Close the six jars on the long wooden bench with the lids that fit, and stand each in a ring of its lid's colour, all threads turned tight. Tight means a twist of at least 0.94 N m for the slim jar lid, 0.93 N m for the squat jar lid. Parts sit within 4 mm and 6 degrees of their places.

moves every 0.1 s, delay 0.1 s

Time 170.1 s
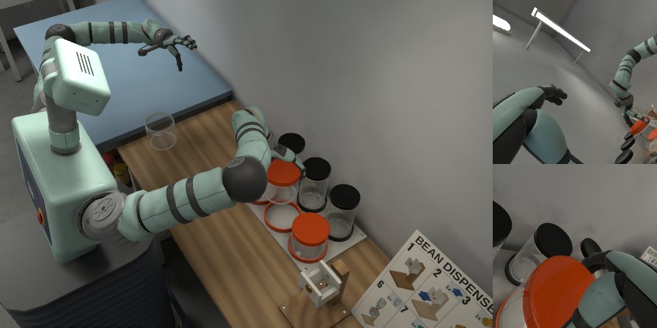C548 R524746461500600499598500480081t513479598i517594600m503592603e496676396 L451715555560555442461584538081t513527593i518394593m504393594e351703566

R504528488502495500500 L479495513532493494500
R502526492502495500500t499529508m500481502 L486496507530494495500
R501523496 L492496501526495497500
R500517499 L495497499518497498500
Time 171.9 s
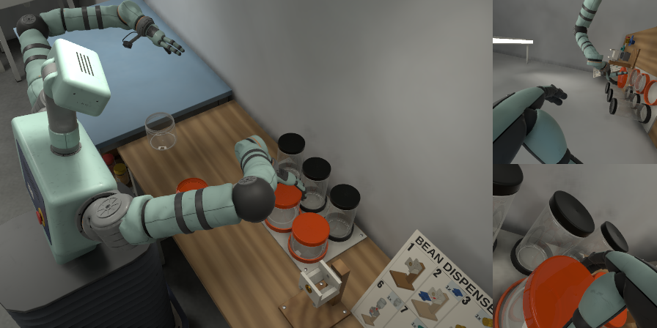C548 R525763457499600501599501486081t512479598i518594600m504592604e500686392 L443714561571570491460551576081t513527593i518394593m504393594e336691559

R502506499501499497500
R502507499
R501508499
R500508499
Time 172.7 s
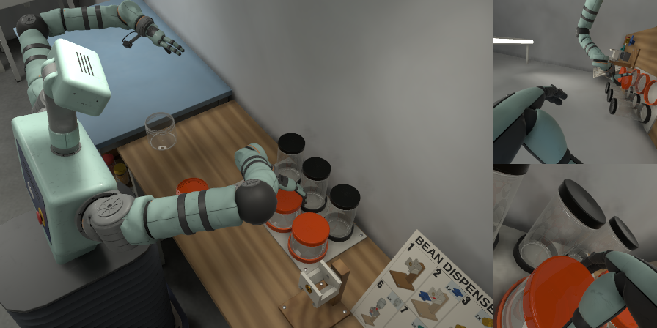C548 R526770458502600502599498487081t513479598i518594600m504592604e502690394 L442714562571570491460551576081t513527593i518394593m504393594e336691559

hold
hold
Rt503522507i499484504m500484502 Lt500501499i500499499m500499499
Rt499507503i500495502m500495501
Rt499500500i500501500m500501500
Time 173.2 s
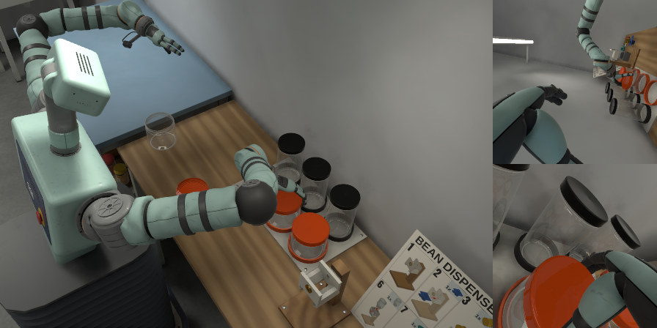C548 R526770458502600502599499487081t513479598i518594600m503592604e502691394 L442714562571570491460551576081t513528592i518394593m504393594e336691559

Rt498499499i500501499m500501499
Rt498498499i500501499m500501499
Rt501497498i500501499m500501499
Rt499495496i500506496m500506495
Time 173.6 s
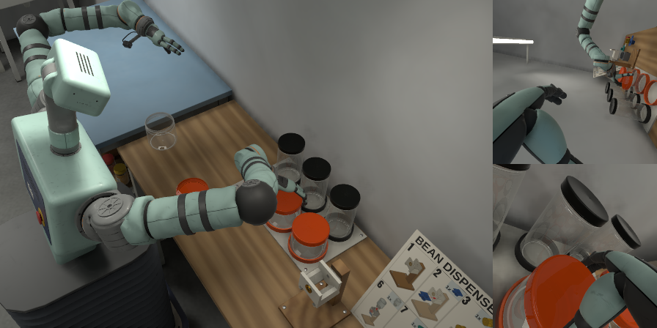C548 R526771458502600502599499487081t513477597i518598598m503595603e502691394 L442714562571570491460551576081t513528592i518393592m504392593e336691559

Rt501494494i500511492m500511491
Rt498495494i500511493m500510492
R500499499t499498498i500505497
Rt499501501i500500501m500502499 L500499499500501500500
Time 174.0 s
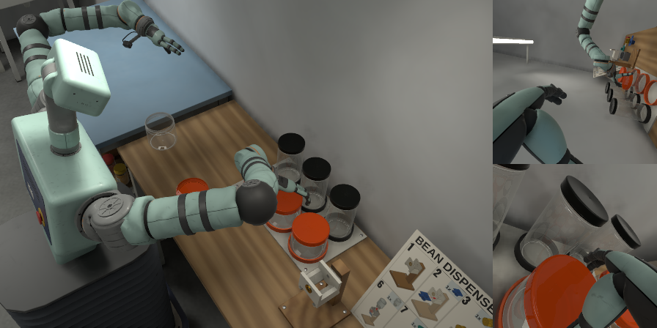C548 R526771458502600502599498487081t513470591i518609591m503606594e502691394 L442714562571570491460551576081t513528592i518393592m504392593e336691559

Ri500497503 L501500499501504501500
Rt500502501 L504502497501508503500
Ri500498501 L509512487502516508500
L513524476503523512500e542517516
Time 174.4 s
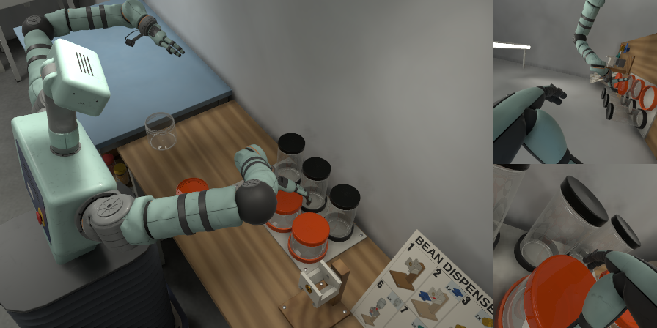C548 R526771458502600502599498487081t513472592i518607593m503607594e502691394 L444716560567572485466549580081t513528592i518393592m504392593e339693561

L514532464504524512500
L512536455505522511500
L510537450505520509500
L508537449505519508500
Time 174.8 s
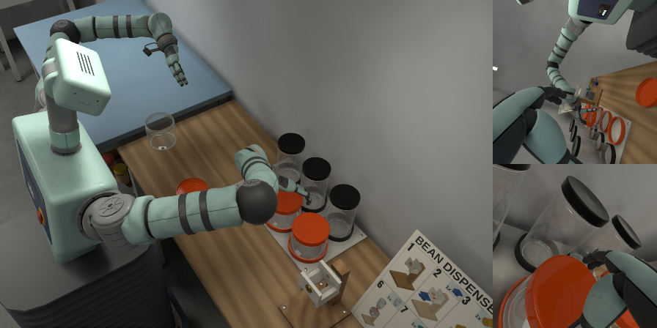C548 R526771458502600502599498487081t512472592i518606593m503607594e502691394 L449732544545584469489539591081t513528592i518393592m504392593e356700566

Rt501500501 L507537449506518508500
L508536449507518508500
L507536449508518508500
L506536448509518507500
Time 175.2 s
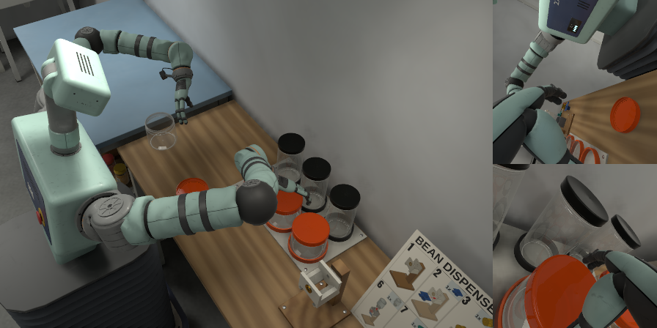C548 R526771458502600502599498487081t513472593i518606593m503607594e502691394 L452749521525591468511530595081t513528592i518393592m504392593e373707567

Rt499500500 L505535447509518506500e552510486
L505534447510517506500
L505534446512518505500
L503533447514520504500
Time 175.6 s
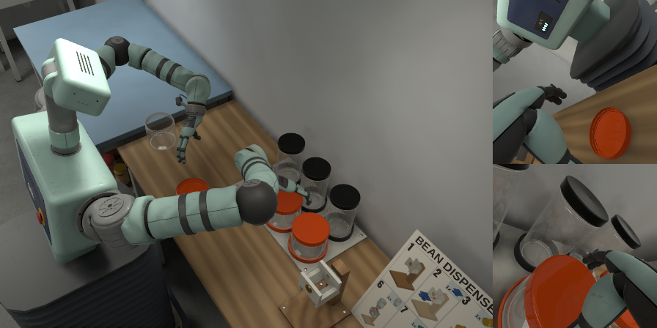C548 R526771458502600502599498487081t513472593i518606593m503607594e502690394 L454766498508597477535519592081t513528592i518393592m504392593e395711561

L501525459516520503500
L498518474516519501500
Rt499501499 L497514488510512500500
L498512497
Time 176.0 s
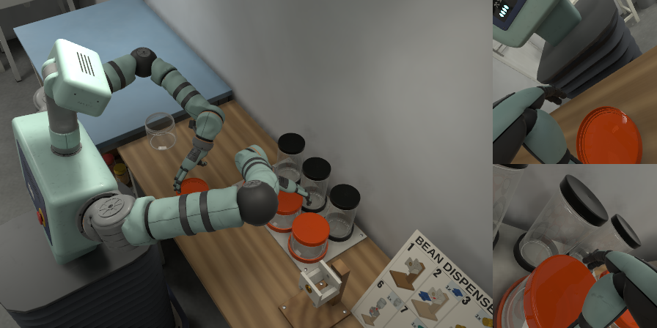C548 R526771457502600502599499487081t512472593i518606593m503607594e502690394 L455777484500600499560501580081t513528592i518393592m504392593e417712547

Rt500501500 L499507501
L499502501500500500500
Rt501501501
L499498499
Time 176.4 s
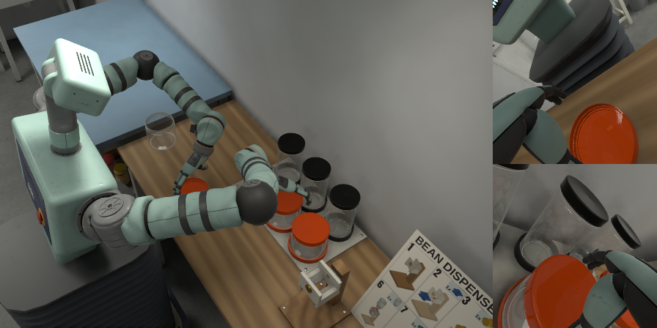C548 R526771458502600502599498487081t512472592i518606593m503607594e502691394 L455781484500600500561500579081t513528592i518393592m504392593e419713545

hold
hold
L498498501
Rt501501501 L498498502
hold
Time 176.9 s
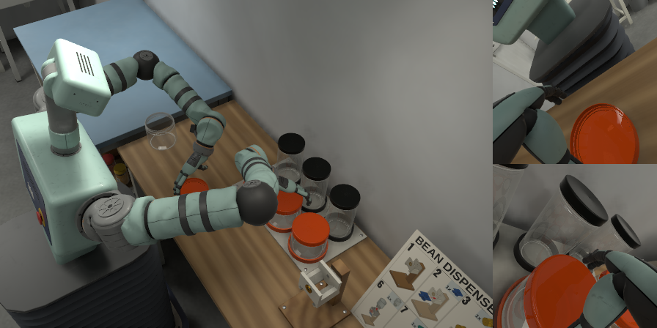C548 R526771457502600502599498487081t512472592i518606593m503607594e502691394 L455780484500600500561500579081t513528592i518393592m504392593e419713545

hold
hold
hold
hold
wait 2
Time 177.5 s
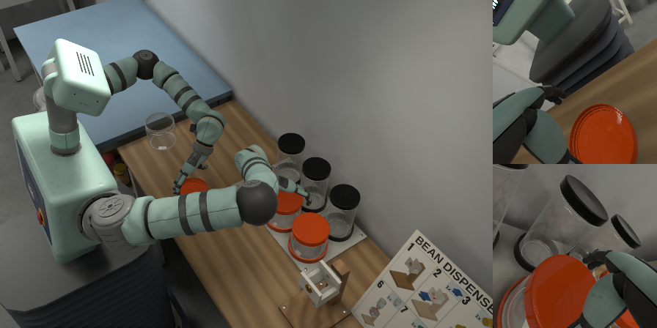C548 R526771457502600502599498487081t513473593i518606593m503607594e502691394 L455780484500600500561500579081t513528592i518393592m504392593e419713545

Rt500500499
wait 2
L499505499
Rt500500501 L499513499
Rt499500500 L499520499
L499525500
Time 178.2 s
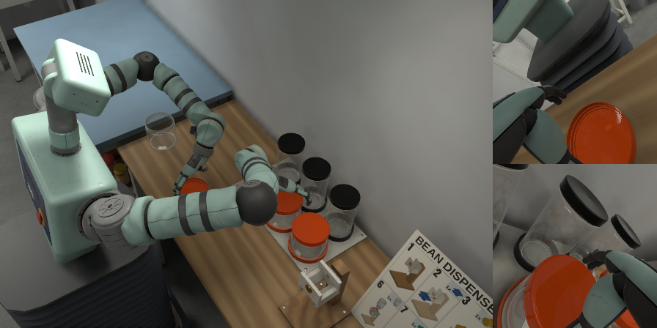C548 R526771457502600502599499487081t513472591i518606593m503607594e502691394 L455783484500600500561500579081t513528592i518393592m504392593e420715544

L499521500
L499512500
Rt499500500 L499504500
hold
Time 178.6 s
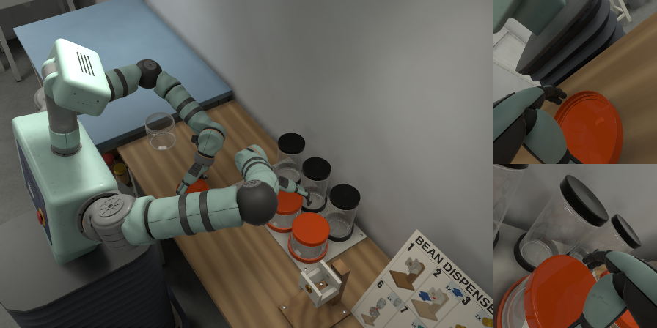C548 R526771457502600502599499487081t512471591i518606593m503607594e502691394 L455792484500600500561500579081t513528592i518393592m504392593e420720543

Rt500499500 L499499500
hold
Rt500498499i500501499m500501499 Lt500498502i500501501m500502502
Lt500496504i500503503m500505504
Rt499499499i500501499
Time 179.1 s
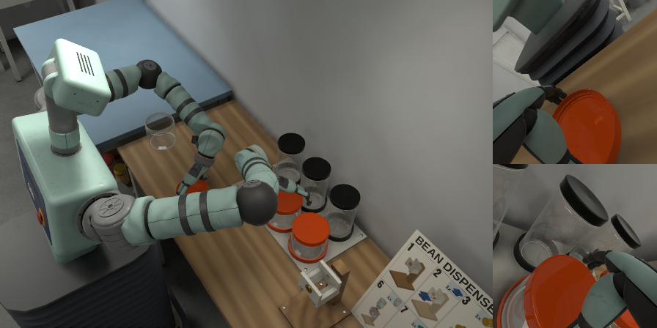C548 R526771457502600502599499487081t512469590i518606593m503607594e502691394 L455793484500600500561500579081t513527593i518393592m504393594e420720543

Lt500497502i500504503m500505504
Lt500498501i500505504m500505504
Rt499500499 Lt500498501i500505504m500505504
Lt500498501i500505503m500506503
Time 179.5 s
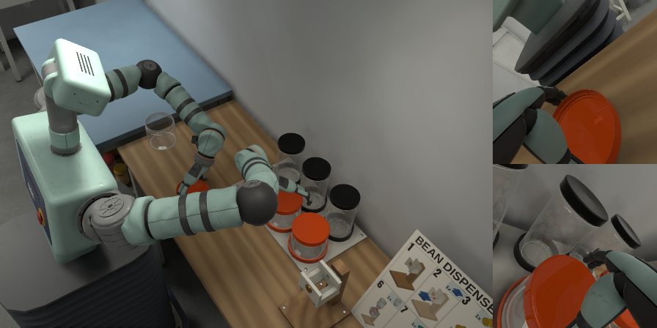C548 R526771457502600502599499487081t511469590i518607592m503608593e502690394 L455793484500600500561500579081t513524596i518398597m504400599e420720543

Lt500497502i500501500m500506503
Rt499501499 Lt500502498m500506503
Lt500495502i500505502m500503500
Rt500501499 Lt500479507i499515506m500509501
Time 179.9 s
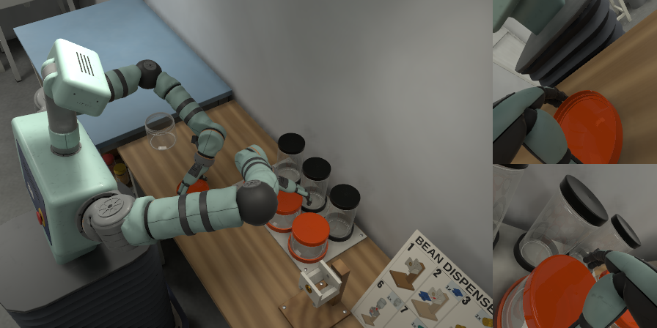C548 R526771457502600502599499487081t510469588i518607592m503608593e502691394 L455793484500600500561500579081t513524596i518400597m504403602e420720543

Rt501500499 L499500500t502464510i499525507m500514502
R499497500 L499498500t502460508i499527506m500517502
R499493500t502499499 L499491500t502462507i499528507m500518503
R499487500501500500500t503499499 L499483500498501498500i499528506
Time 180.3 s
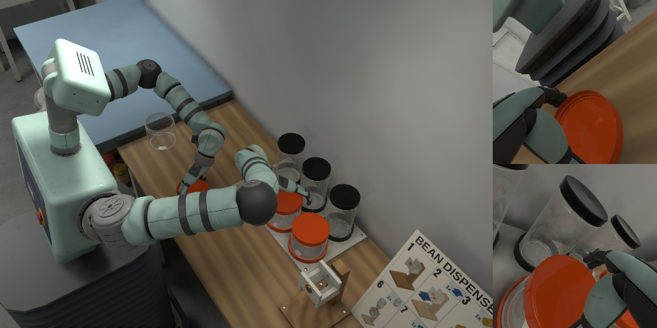C548 R526770457502600502599499487081t510471589i518607592m503608593e502690394 L455792484500600500561500579081t514517599i518403599m504404601e420720543

R498478499503499501500t503500502 L499476501490507493500t501463506
R497470499506498502500 L501472503481512487500t500462506
R495468501512495503500t501501502 L507468504477514482500
R492470504516493504500 L514464505476515480500
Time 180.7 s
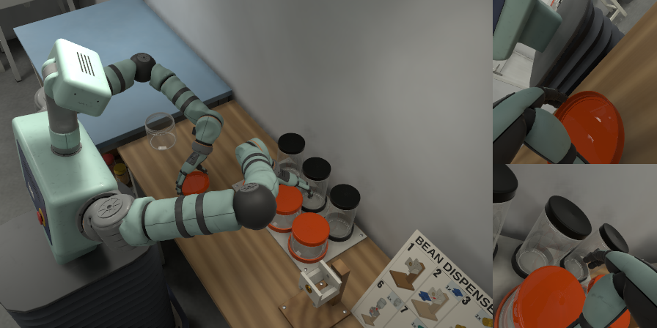C548 R525759458499599513600503491081t513471591i518607592m503608593e500686385 L457779484516596475573506569081t514517599i518404599m503405602e413718550

R489470505517493505500 L521458505476514479500
R487469507517494506500 L525454505476512477500t499462506i500527506
R486469508516494506500 L527454506477511475500
R485469509515494506500 L527455506478510474500
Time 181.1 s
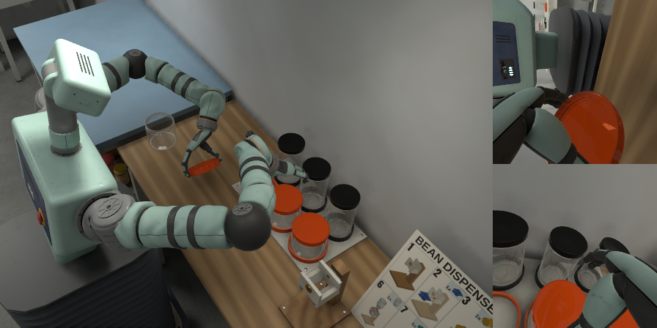C548 R521747461490594534599511501081t513471591i518607592m503608593e497685375 L467762485535575443585501553081t514518599i518404599m504405602e409718553

R484469509514494506500 L528459505478508474500
R485469509514494506500 L528463505478506473500
R485470510515494507500 L528467504479504471500
R485470510515494507500 L528469503480502470500
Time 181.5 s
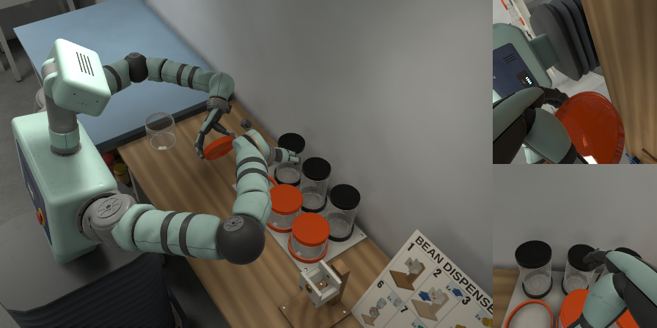C548 R514734466478583552597518514081t513471591i518607592m503608593e494683367 L480744487549534420587481546081t513518599i518404600m504405602e409721553

R485470509515494507500 L527473503482501470500
R485472510516493508500 L525476502482499469500
R487479510516492508500 L521481500483497469500
R490486510515493508500 L517486498484495470500
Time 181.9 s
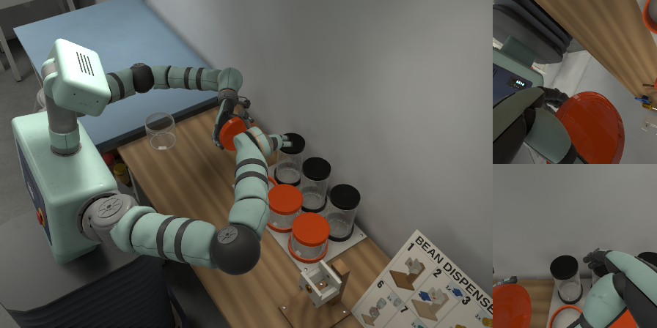C548 R508721471463565566593524528081t513471591i518607592m503608593e492684362 L492731488553487416573457553081t513518599i518404600m504405602e413728548

R490497511512495506500 L512490496486494472500
R490505512508496504500 L507493495488494476500t500463506m500518502
R492506510504498502500 L504494493493496485500
R494503506 L503494492497498494500
